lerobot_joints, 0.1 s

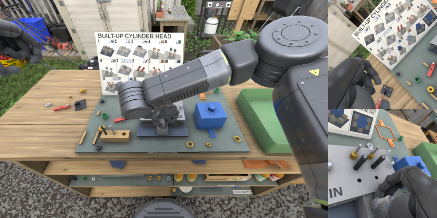R joints 110 3 -107 106 82 -101 145, 379 5 87, 0 0 -100, 71 -70 0, 13, tips 13 32 124, 24 61 125, 6 59 125, -10 43 56, -22 42 51. L joints 122 75 -77 112 98 -92 25, 366 333 320, -1 1 -100, -97 26 1, 17, tips 17 -24 106, 17 -70 108, 6 -44 74, -10 -40 66, -22 -39 59. Torso joints 271. Base. Head 0 45. Camera 71 0 494, 68 0 -73, 0 -100 0
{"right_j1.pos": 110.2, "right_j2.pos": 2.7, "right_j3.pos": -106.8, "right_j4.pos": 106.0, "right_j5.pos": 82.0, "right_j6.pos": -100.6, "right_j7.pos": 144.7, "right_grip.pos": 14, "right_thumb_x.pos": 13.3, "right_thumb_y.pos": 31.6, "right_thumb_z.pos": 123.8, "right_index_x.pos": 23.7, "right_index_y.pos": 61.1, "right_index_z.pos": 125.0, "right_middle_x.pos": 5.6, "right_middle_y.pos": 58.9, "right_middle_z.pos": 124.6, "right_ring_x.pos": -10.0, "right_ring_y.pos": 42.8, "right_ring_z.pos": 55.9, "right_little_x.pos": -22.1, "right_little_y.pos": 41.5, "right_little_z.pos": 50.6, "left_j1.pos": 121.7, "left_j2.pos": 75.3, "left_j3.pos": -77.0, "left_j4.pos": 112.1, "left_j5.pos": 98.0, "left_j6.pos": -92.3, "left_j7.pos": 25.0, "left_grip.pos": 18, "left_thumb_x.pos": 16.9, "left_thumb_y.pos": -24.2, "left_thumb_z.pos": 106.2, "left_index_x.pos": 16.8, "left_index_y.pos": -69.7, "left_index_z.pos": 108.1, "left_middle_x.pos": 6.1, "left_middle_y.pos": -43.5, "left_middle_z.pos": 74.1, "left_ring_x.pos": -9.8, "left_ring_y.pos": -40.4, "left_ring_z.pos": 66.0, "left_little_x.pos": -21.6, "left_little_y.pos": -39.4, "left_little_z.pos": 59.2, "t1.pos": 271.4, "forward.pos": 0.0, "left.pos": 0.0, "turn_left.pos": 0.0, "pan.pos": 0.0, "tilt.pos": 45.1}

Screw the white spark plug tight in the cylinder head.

{"right_j1.pos": 110.3, "right_j2.pos": 3.0, "right_j3.pos": -106.9, "right_j4.pos": 106.5, "right_j5.pos": 81.1, "right_j6.pos": -100.1, "right_j7.pos": 143.5, "right_grip.pos": 16, "right_thumb_x.pos": 13.2, "right_thumb_y.pos": 31.0, "right_thumb_z.pos": 123.9, "right_index_x.pos": 23.4, "right_index_y.pos": 61.9, "right_index_z.pos": 124.9, "right_middle_x.pos": 5.6, "right_middle_y.pos": 60.9, "right_middle_z.pos": 124.6, "right_ring_x.pos": -10.5, "right_ring_y.pos": 42.2, "right_ring_z.pos": 56.5, "right_little_x.pos": -21.7, "right_little_y.pos": 41.5, "right_little_z.pos": 50.5, "left_j1.pos": 121.8, "left_j2.pos": 75.3, "left_j3.pos": -77.0, "left_j4.pos": 112.1, "left_j5.pos": 98.0, "left_j6.pos": -92.2, "left_j7.pos": 25.0, "left_grip.pos": 18, "left_thumb_x.pos": 16.9, "left_thumb_y.pos": -24.1, "left_thumb_z.pos": 106.3, "left_index_x.pos": 16.5, "left_index_y.pos": -69.7, "left_index_z.pos": 108.1, "left_middle_x.pos": 6.1, "left_middle_y.pos": -43.7, "left_middle_z.pos": 73.9, "left_ring_x.pos": -9.8, "left_ring_y.pos": -40.5, "left_ring_z.pos": 65.8, "left_little_x.pos": -21.4, "left_little_y.pos": -39.4, "left_little_z.pos": 59.2, "t1.pos": 271.4, "forward.pos": 0.0, "left.pos": 0.0, "turn_left.pos": 0.0, "pan.pos": 0.1, "tilt.pos": 45.1}
